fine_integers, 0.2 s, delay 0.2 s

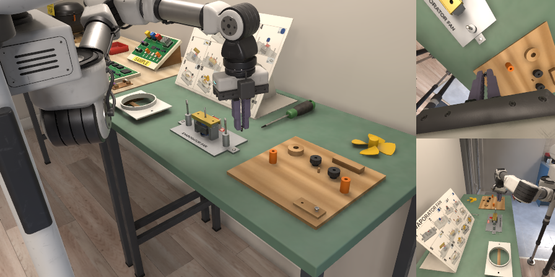R 573 -57 100, 1 0 -100, 94 -33 1, 8. Base. Camera 96 -648 483, 48 73 -48, 82 -57 -6
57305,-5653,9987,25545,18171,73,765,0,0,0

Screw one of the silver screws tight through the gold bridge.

57855,4205,11267,23737,20568,95,44,-1,3,0
